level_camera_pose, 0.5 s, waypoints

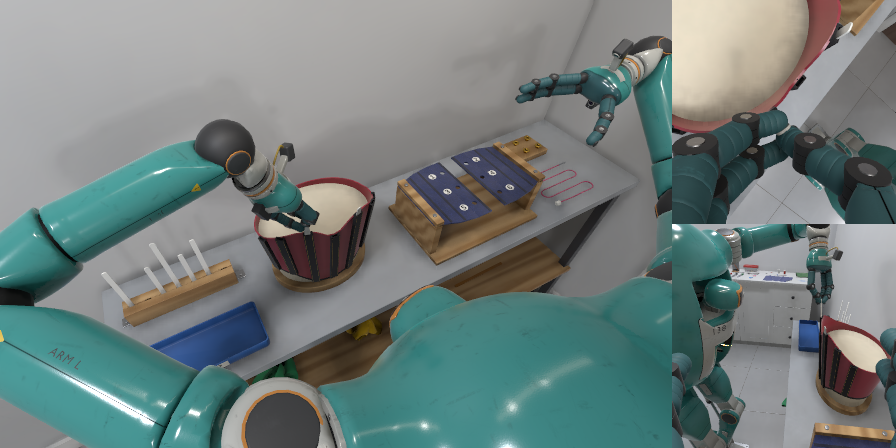R 376 391 585, -85 16 -51, -53 -10 85, 126, tips 0 -75 146, 12 74 147, -12 74 147. L -81 501 447, 29 91 29, 88 -15 -45, 0, tips 0 3 145, 12 -6 146, -12 -3 146. Base. Camera 804, -3 75 66, 100 4 0
R594598396415516449447490585126t500500500i500500500m500500500 L480625362529591529588485455000t500500500i500500500m500500500 B500500500

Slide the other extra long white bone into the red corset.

R594598396415516449447490584126 L480636363529591529588486455000t500491496i500508496m500507496
